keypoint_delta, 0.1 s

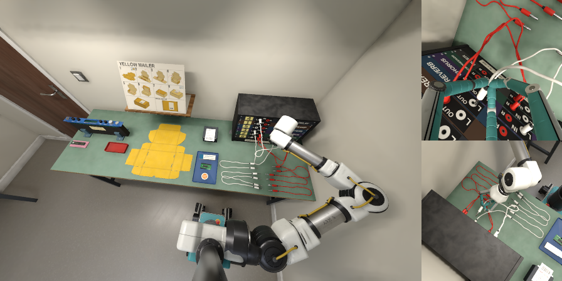R 447 793 470, 35 90 28, -94 33 9, 1, tips 0 -13 199, 3 -1 199, -3 2 200. Base. Camera 1861, 0 86 51, 100 1 0

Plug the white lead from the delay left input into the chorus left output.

R510558507521491504479507506t500517494i475488488m524486487 B500500500
